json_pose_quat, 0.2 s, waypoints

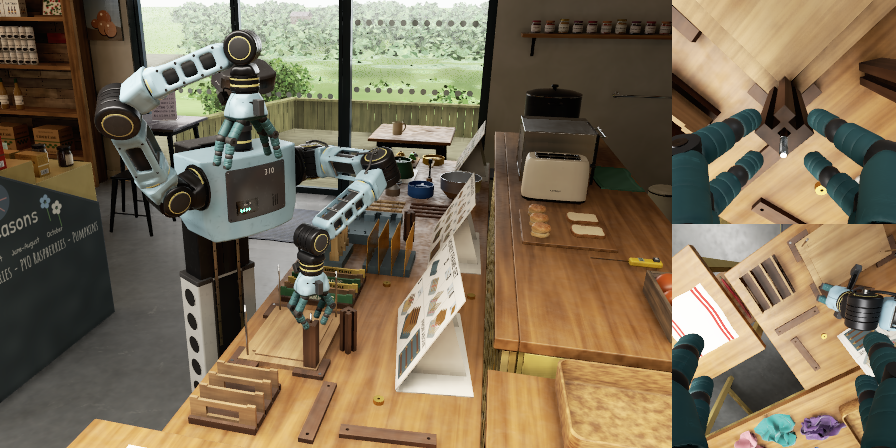R 361 -201 1383, 0 0 -100, 0 100 0, 112, tips 19 -66 131, 19 66 131, -19 66 131, -19 -66 131. L 373 -38 933, -1 0 -100, 25 97 -1, 33, tips 19 25 131, 19 -24 131, -19 -24 131, -19 24 131. Base. Camera 1343 -912 1676, -67 66 -35, 70 71 0
{"right": {"position": [0.361, -0.201, 1.383], "rotation": [0.001, 0.000, -1.000, -0.001], "gripper": 0.112, "thumb": [0.019, -0.066, 0.131], "index": [0.019, 0.066, 0.131], "middle": [-0.019, 0.066, 0.131], "ring": [-0.019, -0.066, 0.131]}, "left": {"position": [0.373, -0.038, 0.933], "rotation": [0.006, -0.128, -0.992, 0.003], "gripper": 0.033, "thumb": [0.019, 0.025, 0.131], "index": [0.019, -0.024, 0.131], "middle": [-0.019, -0.024, 0.131], "ring": [-0.019, 0.024, 0.131]}, "base": [0.000, 0.000, 0.000]}

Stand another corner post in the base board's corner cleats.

{"right": {"position": [0.361, -0.200, 1.383], "rotation": [0.001, 0.000, -1.000, 0.000]}, "left": {"position": [0.377, -0.020, 0.988], "rotation": [0.006, -0.129, -0.992, 0.000], "gripper": 0.035, "thumb": [0.019, 0.026, 0.131], "index": [0.019, -0.026, 0.131], "middle": [-0.019, -0.026, 0.131], "ring": [-0.019, 0.026, 0.131]}}
